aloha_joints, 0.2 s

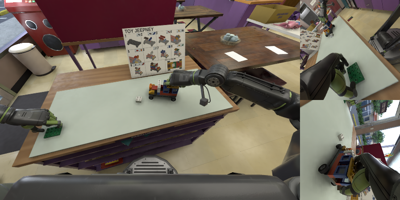R joints 73 58 -76 116 75 -38 -37, 505 -126 89, 60 6 -80, 6 99 12, 51, tips 16 0 124, 16 89 126, 6 45 73, -10 40 66, -21 39 60. L joints 91 105 -100 103 125 -75 -86, 275 459 24, 0 -1 -100, -26 97 -1, 34, tips 15 -13 110, 15 -81 111, 6 -44 74, -10 -41 66, -21 -39 59. Torso joints 275. Base. Head 0 52. Camera 94 1 477, 62 0 -79, 0 -100 0
[1.583, 1.841, -1.753, 1.791, 2.189, -1.306, -1.500, 0.35, 0.015, -0.013, 0.110, 0.015, -0.081, 0.111, 0.006, -0.044, 0.074, -0.010, -0.041, 0.066, -0.021, -0.039, 0.059, 1.274, 1.016, -1.319, 2.031, 1.305, -0.668, -0.642, 0.54, 0.016, 0.000, 0.124, 0.016, 0.089, 0.126, 0.006, 0.045, 0.073, -0.010, 0.040, 0.066, -0.021, 0.039, 0.060, 0.275, 0.000, 0.000, 0.000, 0.000, 0.908]

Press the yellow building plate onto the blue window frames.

[1.583, 1.840, -1.752, 1.791, 2.189, -1.306, -1.500, 0.35, 0.015, -0.013, 0.110, 0.015, -0.081, 0.111, 0.006, -0.044, 0.073, -0.010, -0.041, 0.066, -0.021, -0.039, 0.059, 1.286, 1.009, -1.317, 1.999, 1.392, -0.700, -0.670, 0.54, 0.015, 0.003, 0.124, 0.015, 0.096, 0.125, 0.006, 0.043, 0.079, -0.010, 0.040, 0.065, -0.021, 0.039, 0.060, 0.275, 0.000, 0.000, 0.000, 0.000, 0.908]
